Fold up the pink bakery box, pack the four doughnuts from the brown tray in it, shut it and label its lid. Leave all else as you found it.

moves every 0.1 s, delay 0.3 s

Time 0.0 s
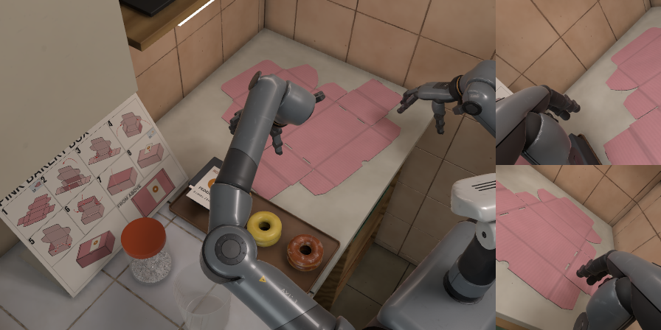C551 R618746489500600500430500572096t517487622i529606624m506607625r482607621e692748421 L510729457499600501570501429096t517513622i529394623m506393625r482393621e493696358

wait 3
Re500498498 Le499498500
hold
Re501495496 Le499496500
Re502494495 Le498495499
Re501493494 Le498493499
Re501494494 L500501499e498494499
Re501492494 Le498493499
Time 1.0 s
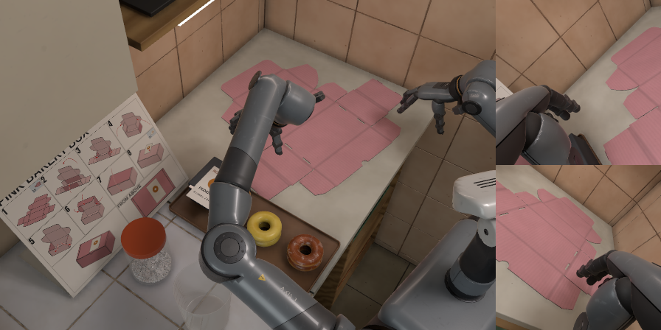C551 R618746489500600500430500572096t517487622i529606624m506607625r482607621e692747420 L510729457499600500570501429096t517513622i529394623m506393625r482393621e493695358

Re502491493 Le498492500
Re502490492 Le498491500
Re501489492 Le498490500
Re501488491 Le498489500
Re501486491 L500501500e498489500
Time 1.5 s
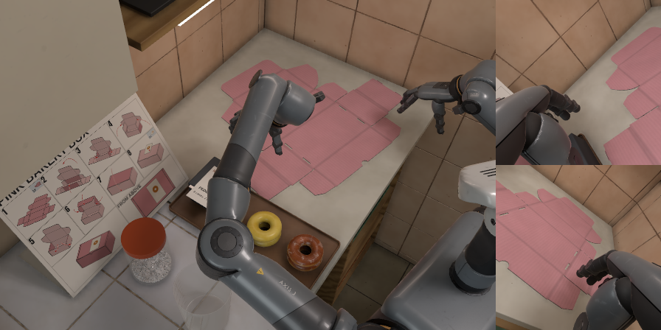C551 R618746489500600500430500572096t517487622i529606624m506607625r482607621e692742417 L509730457499600500570501429096t517513622i529394623m506393625r482393621e492691357

Re502485491 Le498489500
Re501485491 Le498489500
Re501484491 Le498488500
Re501484491 Le498487500
Re501484492 Le499488500
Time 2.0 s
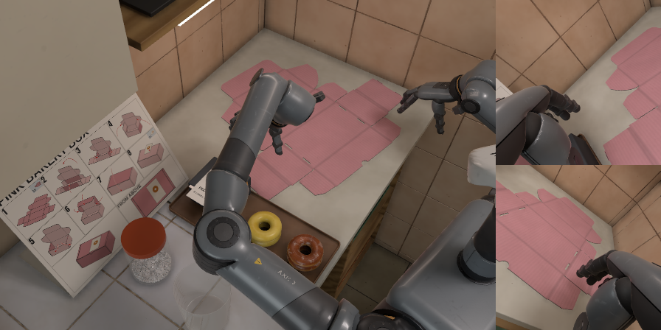C551 R618746489500600500430500571096t517487622i529606623m506607625r482607621e693735413 L510730457499600501570501429096t517513622i529394623m506393625r482393621e491685358

Re500485492 Le499489500
R500499500e500484492 Le499488500
Re500483492 L500500499e499487500
Re500483493 Le499487501
Re500484493 Le500488501
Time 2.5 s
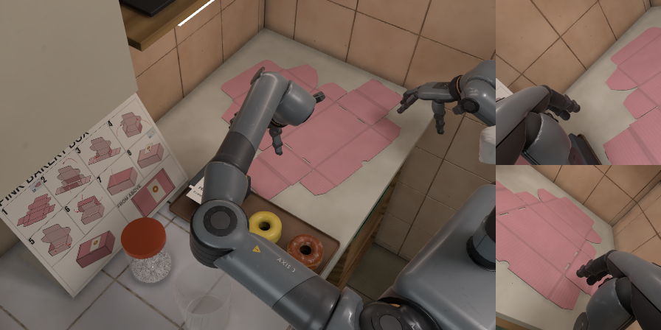C551 R618746489500600500430500571096t517487622i529606623m506607625r482607621e693727409 L510730457499600501570501429096t517513622i529394623m506393625r482393621e490679358

Re499484494 Le500489501
Re499484494 Le500488501
Re499484494 Le500488501
Re499484495 Le501488501
R500499500e499484495 Le501489501
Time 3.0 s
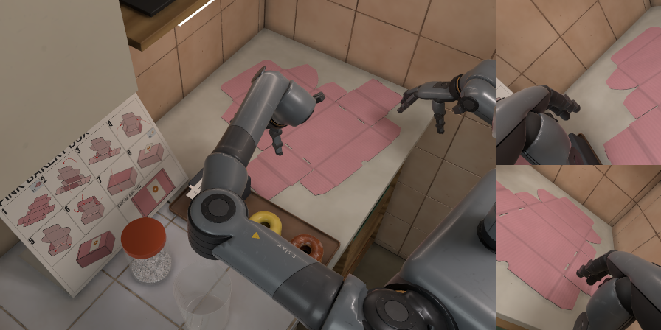C551 R618746489500600500430500571096t517487622i529606623m506607625r482607621e693718405 L510730457499600500570501429096t517513622i529394623m506393625r482393621e490672358

Re498484495 Le501489502
Re498484495 Le501488502
Re498484496 Le501488502
Re498485496 Le501489502
R499499499e497485496 Le502490501
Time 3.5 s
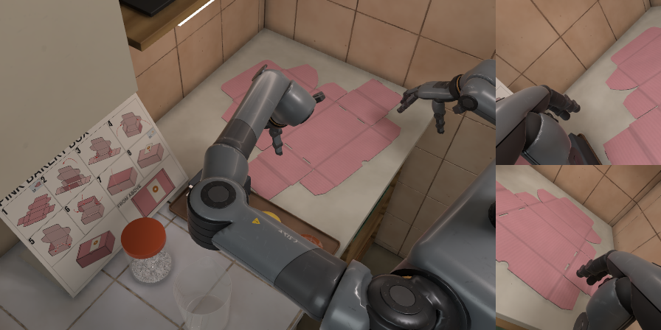C551 R619746489500600500430500571096t517487622i529606623m506607625r482607621e692709403 L510730457499600500570501429096t517513622i529394623m506393625r482393621e490666359

Re497486496 Le502490502
Re498488497 Le502491501
Re498491498 L500499499e501493501
Re498492498 Le501494501
R500499500500500501500e498492498 Le501494501
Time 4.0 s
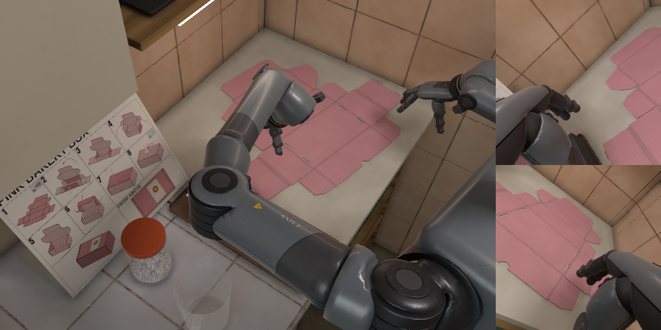C551 R618746489500600500430500571096t517487622i529606623m506607625r482607621e691701401 L510730457499600500570501428096t517513622i529394623m506393625r482393621e491660360

Re499493499
R500499500
Re499497500 Le501497501
hold
hold
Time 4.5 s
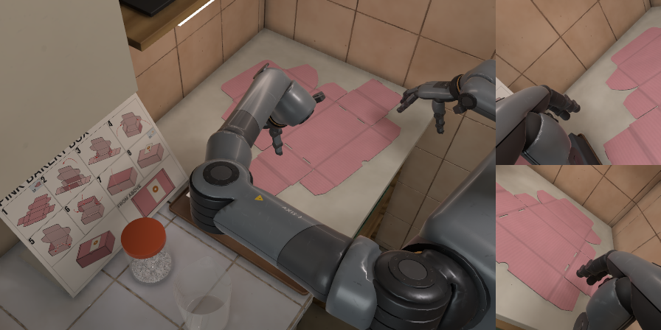C551 R618746489500600500430500571096t517487622i529606623m506607625r482607621e690696400 L510730457499600501570501429096t517513622i529394623m506393625r482393621e492657361

hold
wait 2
R500500500500501499500
R499502499
R498505497500502497500e499498501
R498509496500503496500e499498502
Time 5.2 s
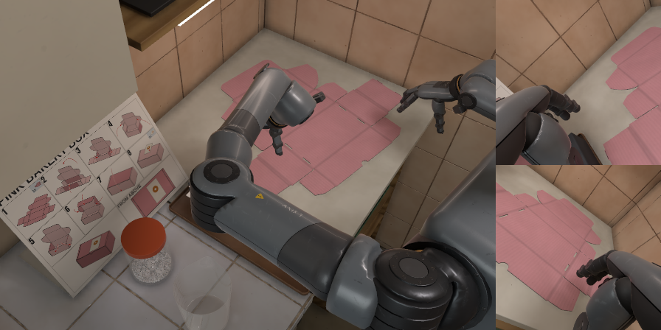C551 R618746489500600500430500571096t517487622i529606623m506607625r482607621e689695400 L510730457499600500570501429096t517513622i529394623m506393625r482393621e492656361

R497511494500504494500e499500503
R495513493500506493500e498502504
R493513492502506493500e498501505
R492513491503507493500e498501504
R490513489505507492500e497502505
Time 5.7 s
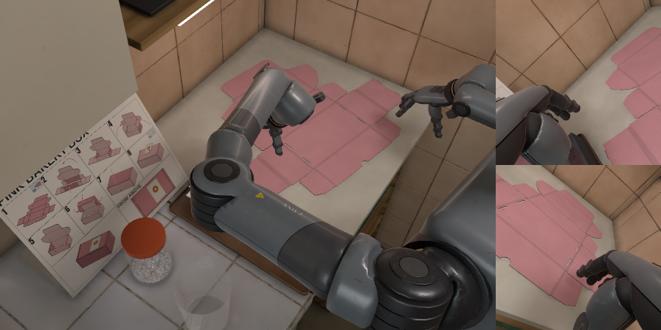C551 R618749488505600500433503574096t517487622i529606623m506607625r482607621e689695401 L510730457499600500570501429096t517513622i529394623m506393625r482393621e492656361

R488511488507507493500e497501505
R486509487510507494500e498501505
R483506485512506496500e498501506
R479504482513505499500e498501505
R478500480515506502500e497502504
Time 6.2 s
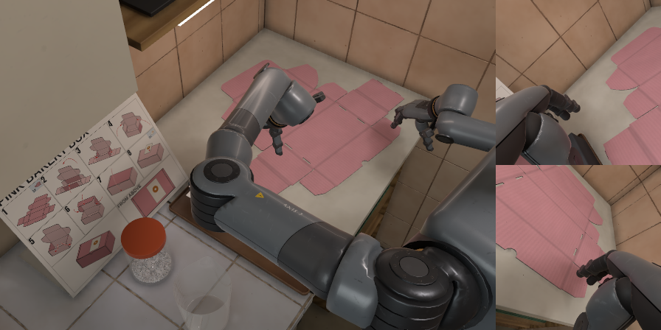C551 R614757483520598505444507583096t517487622i529606623m506607625r482607621e687696403 L510729457499600500570501429096t517513622i529394623m506393625r482393621e492655361

R477496478516506505500e497502504
R476493475517505508500e497502503
R474489472517503511500e497502503
R472486469517501514500e497502503
R472483466515499517500e497502503
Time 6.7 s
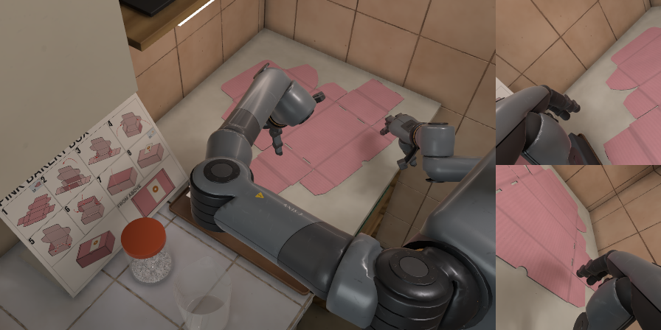C551 R603758474523593528454485588096t517487622i529606623m506607625r482607621e686697406 L510730457499600500570501429096t517513622i529394623m506393625r482393621e492656361

R473482464514496518500e498502503
R475481462512495519500e498501503
R479480462510494519500e499500502
R482480463509493518500e499500502
R485482466507493517500e499501502 L500500500
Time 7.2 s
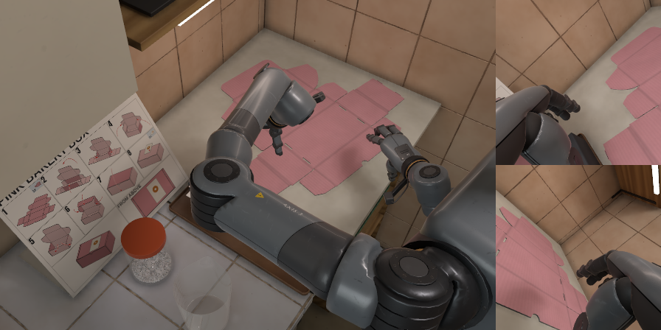C551 R587750457499584555463449578096t517487622i529606623m506607625r482607621e684699407 L510730457499600500570501429096t517513622i529394623m506393625r482393621e492656361

R489485470505493515500e499500502
R492488475503494512500e500500502
R494490481502496509500e499500502
R496493488501497506500e499500501
hold
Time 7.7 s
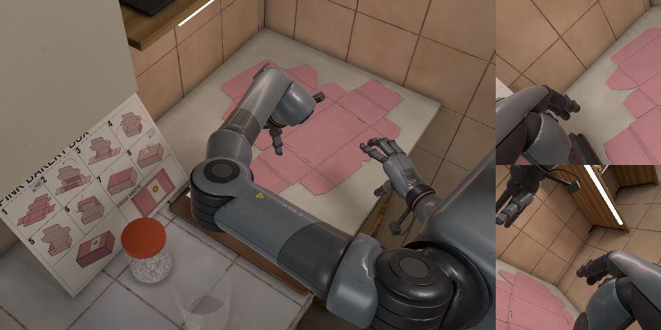C551 R577740438466569564475428565096t517487622i529606623m506607625r482607621e683699408 L510730457499600500570501429096t517513622i529394623m506393625r482393621e492656361

R500500499
hold
hold
B499500501
B492500510
B481500526
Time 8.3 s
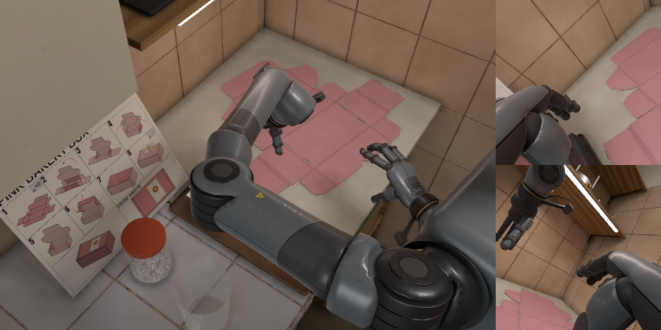C551 R575737432457564563479425562096t517487622i529606623m506607625r482607621e683699408 L510729457499600500570501429096t517513622i529394623m506393625r482393621e492656361

R501499498 L501498497 B469499545
L502496494 B459498559
R502497494 B453497567
R501498496 L501498496 B450497569
B451497566
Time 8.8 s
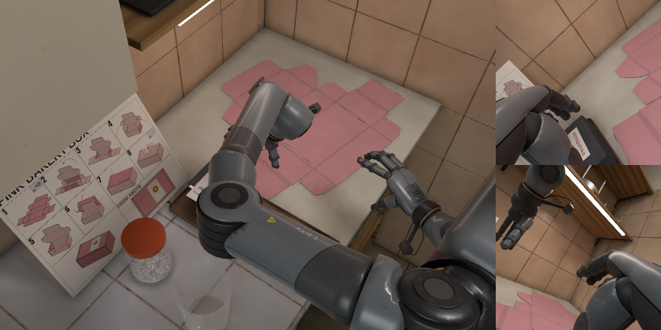C551 R573737424452565559473425560096t517487622i529606623m506607625r482607621e684699408 L506730443500600500576500435096t517513622i529394623m506393625r482393621e496655348

B456497559
B465498548
L500501503 B475499532
R498501502 B488499514
R498502503500500500500 L498502504 B496499499
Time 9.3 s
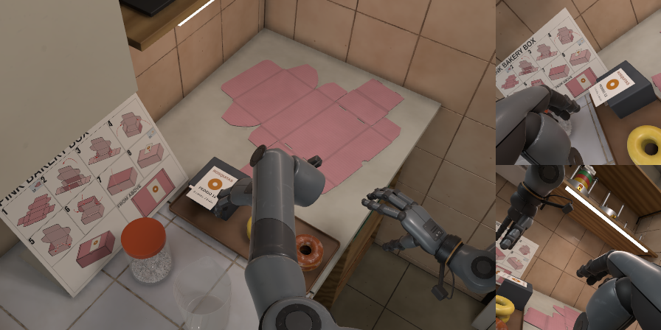C551 R574737396439564546460425552096t517487622i529606623m506607625r482607621e683699410 L503729398499600501589501455096t517513622i529394623m506393625r482393621e516655305

B497499486
B494500473
R502499500 L502499501 B490500461
R505498499 L505497499 B487500450
L505497499 B484500440
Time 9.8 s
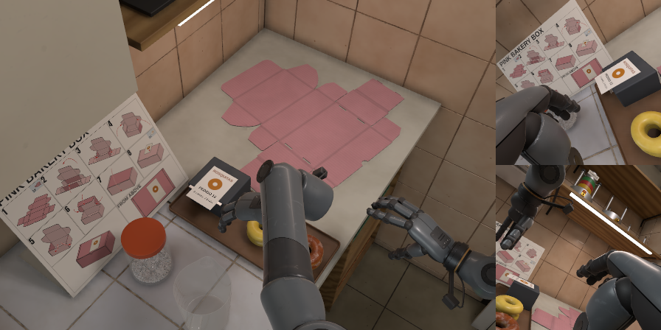C551 R576737394438564545458425551096t517487622i529606623m506607625r482607621e686699409 L506730395500600500590500457096t517513622i529394623m506393625r482393621e524655297

L502499500 B482501432
B480501425
R500500500 B479501421
B479501419
L501499499 B479501418
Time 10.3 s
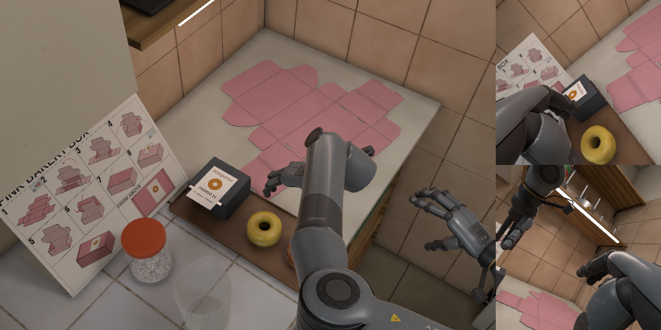C551 R601737400448564556470424558096t517487622i529606623m506607625r482607621e709699395 L533729415499600500580501440096t517513622i529394623m506393625r482393621e529655315

B479501420
B480501424
B482501431
B484501439
B487501449
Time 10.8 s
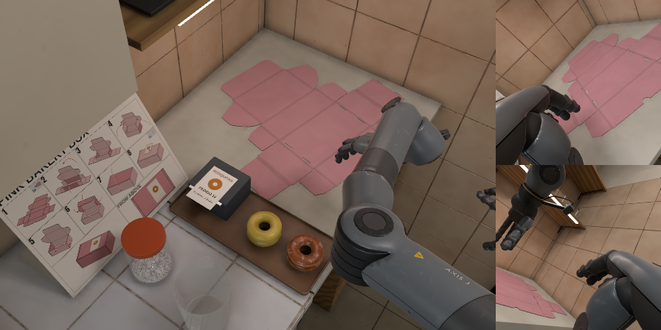C551 R637737400466564569488424564096t517487622i529606623m506607625r482607621e738699365 L575729434499600500559501420096t517513622i529394623m506393625r482393621e542656339

B490501460
L498500500 B493500474
R498500501 B496500487
R497500501 L496501500 B501500498
L497501500 B512500504
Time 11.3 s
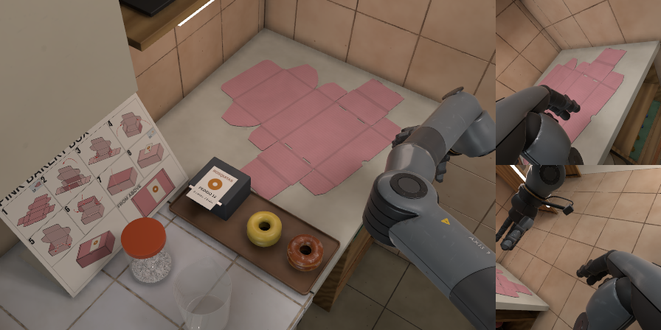C551 R659737395480564574500424565096t517487622i529606623m506607625r482607621e753699339 L606729440499600501543501410096t517513622i529394623m506393625r482393621e557656355

B525501508
B538501512
B549501514
B557501514
B561501515
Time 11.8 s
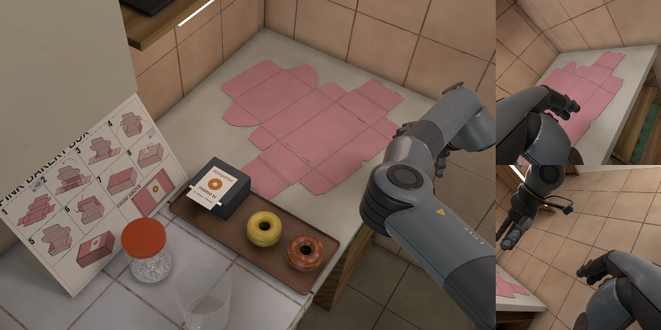C551 R657736399480564574501424565096t517487622i529606623m506607625r482607621e752699340 L603729445499600501542501409096t517513622i529394623m506393625r482393621e556655360

B563501515
B562501514
B558501514
B550501512
B540501509
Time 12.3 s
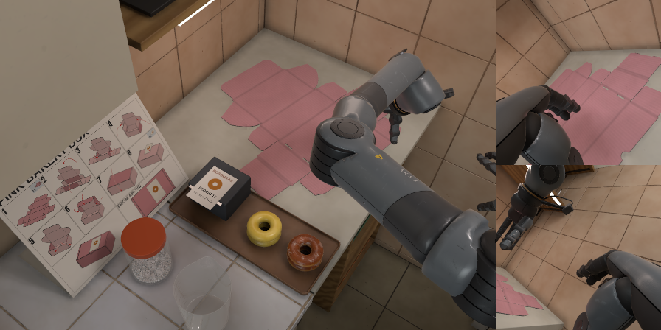C551 R637737429476564573497424565096t517487622i529606623m506607625r482607621e736699373 L581730472500600501547501412096t517513622i529394623m506393625r482393621e539655381

B529501505
B516501502
hold
L503497496
hold
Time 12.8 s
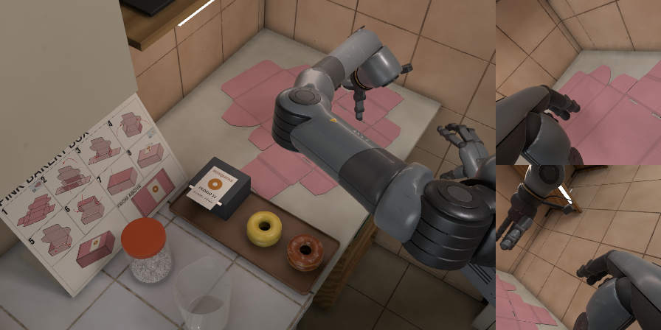C551 R622737449474565572494425566096t517487622i529606623m506607625r482607621e722699399 L564730490500600500551500414096t517513622i529394623m506393625r482393621e525655399

hold
hold
hold
hold
hold
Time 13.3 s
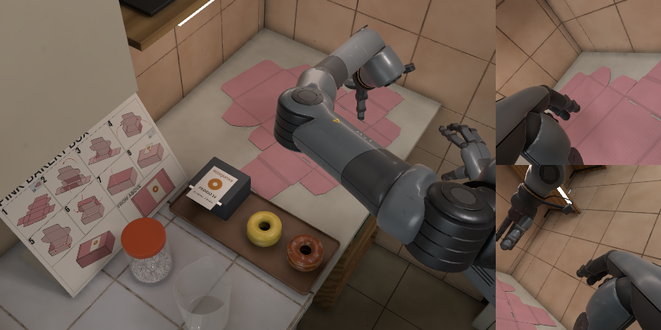C551 R623737448474564572495424565096t517487622i529606623m506607625r482607621e721699399 L565729489500600501550501414096t517513622i529394623m506393625r482393621e524655400

hold
hold
B500500500
L503502499500500498500
L509503497499499494500
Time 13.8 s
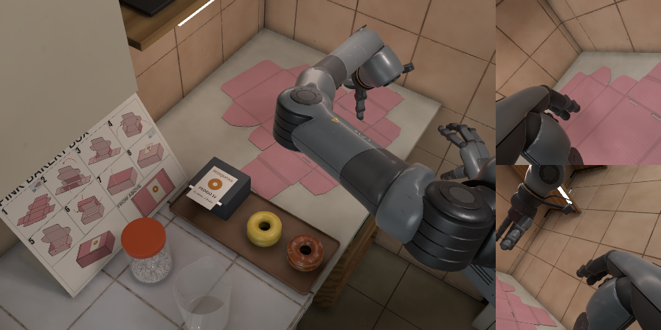C551 R623737449474564572495424565096t517487622i529606623m506607625r482607621e721699399 L565729489500600501550501414096t517513622i529394623m506393625r482393621e524655400

L516504494499499489500
L522505493499498485500e496509495
L528505491498497480500e496509495
L534502491497496476500e496512494
L538498490497495472500e494515491
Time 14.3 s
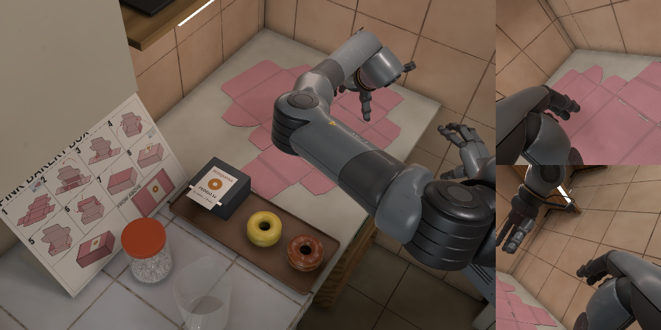C551 R622737449474564572494424565096t517487622i529606623m506607625r482607621e721699399 L570731487511599499551494414096t517513622i529394623m506393625r482393621e524657399

L540492490497493468500e493517489
L540484492497490464500e493519488
L538476495497487460500e493522486
L532468499496485457500e492522483
L523459504495482455500e493525481
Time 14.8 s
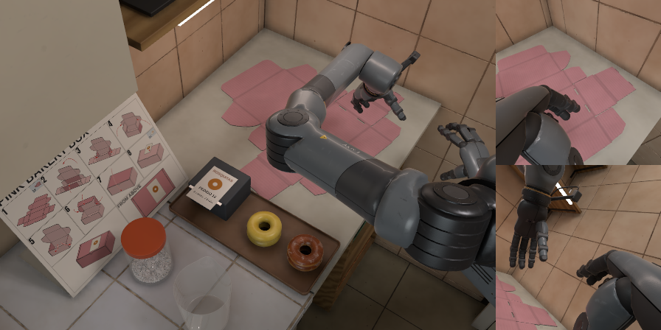C551 R622737449474564572494424565096t517487622i529606623m506607625r482607621e721699399 L591729482558582498549464421096t517513622i529394623m506393625r482393621e521664395

L510453510494478453500e494527479
L494450516493475451500e494527476
L476450520492472449500e495527474
L457456523490470449500e496526473
L443465523487468448500e498524473
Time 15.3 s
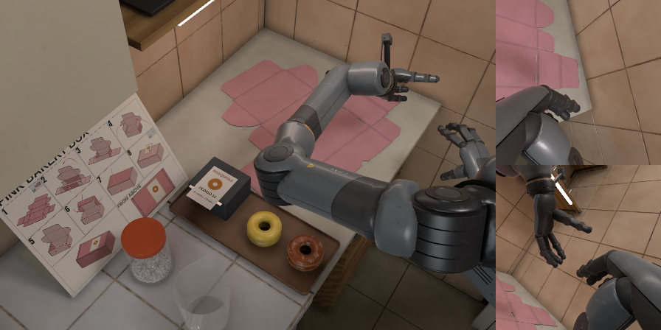C551 R622737449474564572494424565096t517487622i529606623m506607625r482607621e721699399 L605710484596524517529428437096t517513622i529394623m506393625r482393621e517676387

L437477522482469447500e499520477
L440491519478471446500e500515483
L452505517473474444500
L467515514470478442500
L482522512468481442500
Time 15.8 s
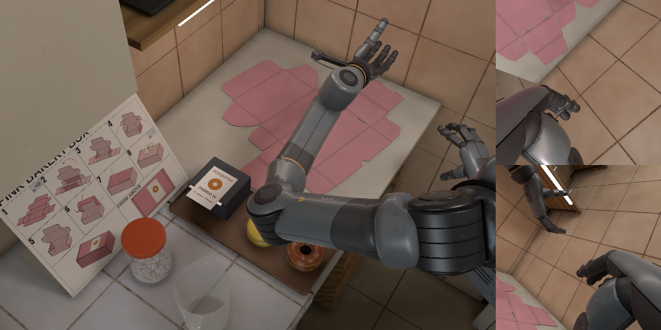C551 R622737449474564572494424565096t517487622i529606623m506607625r482607621e721699399 L581686497558454568478411459096t517513622i529394623m506393625r482393621e515688374

L496526509467483443500
L510523506468485443500e507498512
L524516503469487444500e511502514
L537508501470490446500e512501517
L547502498471493448500e513499518
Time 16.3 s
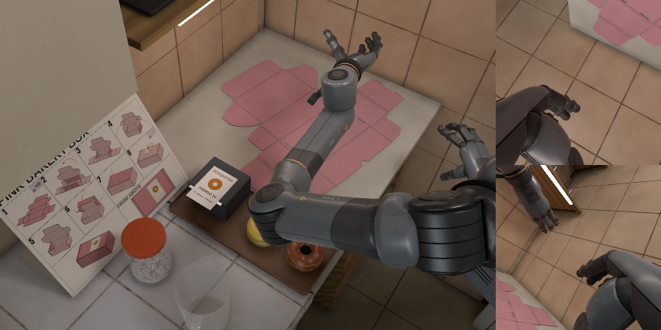C551 R622737449474564572494424565096t517487622i529606623m506607625r482607621e721699399 L563696506479493598409465478096t517513622i529394623m506393625r482393621e516688374

L551500495471494451500e515501517
L544506491468493451500e516507511
L519525490467488454500e516519498
L482543492474484466500e513528483
L457554492482483481500e510530474
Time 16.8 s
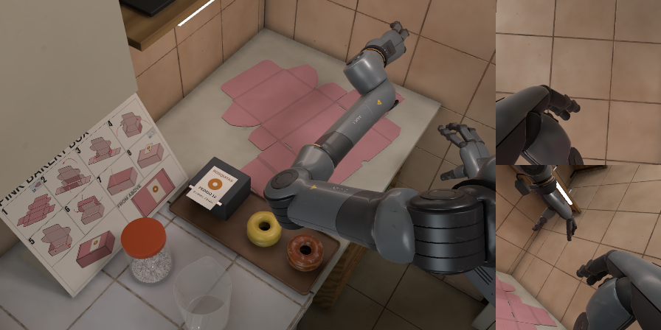C551 R622737449474564572494424565096t517487622i529606623m506607625r482607621e721699399 L586702505494563577417540461096t517513622i529394623m506393625r482393621e523689382

L449557489486483489500e509528472
L453555486488485492500e509524473
L459551483489487494500e509520475
L466546482490488495500
L471540482492489496500
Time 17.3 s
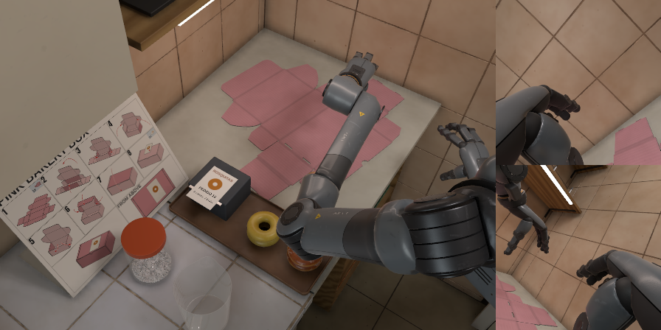C551 R622737449474564572494424565096t517487622i529606623m506607625r482607621e721699399 L572728499513587548457549424096t517513622i529394623m506393625r482393621e529702374

L476534483493491497500e507511484
L482526486494494498500e506509487
L488519489496496498500
L493511494498497499500
L497505497
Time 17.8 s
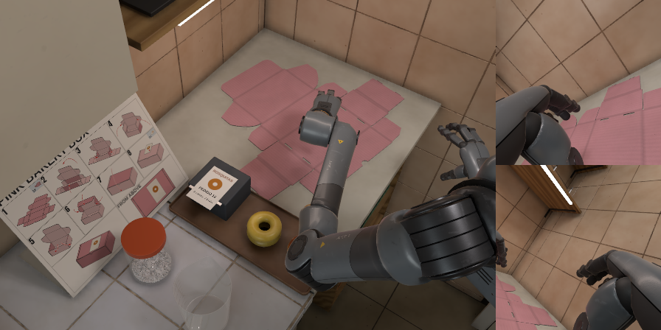C551 R622737449474564572494424565096t517487622i529606623m506607625r482607621e721699399 L557749490513592537476539411096t517513622i529394623m506393625r482393621e533710363

hold
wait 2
Lt511493502i500495498m500498500
Lt542468500i501488494m500490498r499495498
Lt559438484i503474484m500474492r499486495
Lt547415464i504468475m500463483r497473485
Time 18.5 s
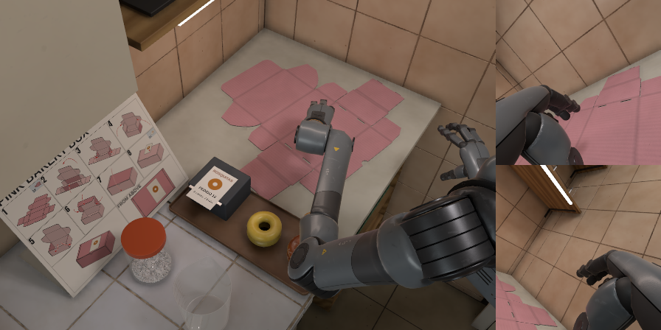C551 R622737449474564572494424565096t517487622i529606623m506607625r482607621e721699399 L553755486513593534481536409096t517513622i529394623m506393625r482393621e534712360

Lt504412453i503475480m500467480r497471480
Lt482440465i501488488m500483488
Lt477470483i501496495m500492493r499489490
Lt489492496i500497496m500496496
L500501500t494497499r500497497
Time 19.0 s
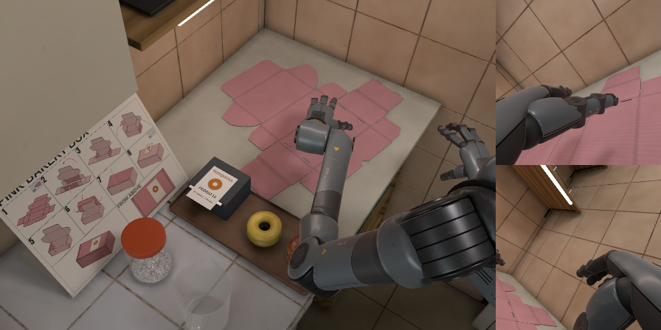C551 R622737449474564572494424565096t517487622i529606623m506607625r482607621e721699399 L553755486513593534481536409051t582427591i533363604m506356610r479368608e534712360

L500515500t498499500
L500532500t498499500
L500542499
L500544499t499500500
L500543499
